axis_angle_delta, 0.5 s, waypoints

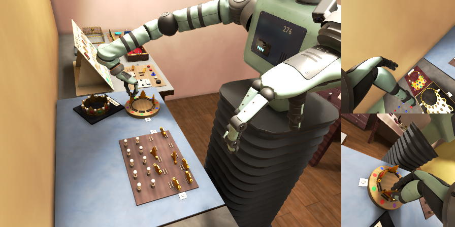R 442 -357 66, -1 1 -100, -78 63 1, 0, tips 13 32 104, 21 44 105, 5 45 105. L 420 372 462, 0 0 -100, -100 0 0, 81, tips 13 10 103, 18 -89 104, 3 -90 105. Base. Camera 615 533 651, -31 -73 -61, -94 34 6

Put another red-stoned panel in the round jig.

right position: 0.0 0.0 -0.7; rotation: -0.48 -0.88 0.03 1.8; gripper: 0.0; thumb: 0.1 0.6 -0.2; index: -0.1 -0.3 -0.1; middle: 0.0 -0.3 -0.1
left position: 0.0 0.0 0.0; rotation: -0.40 0.92 -0.03 0.1
base: 0.0 0.0 0.0
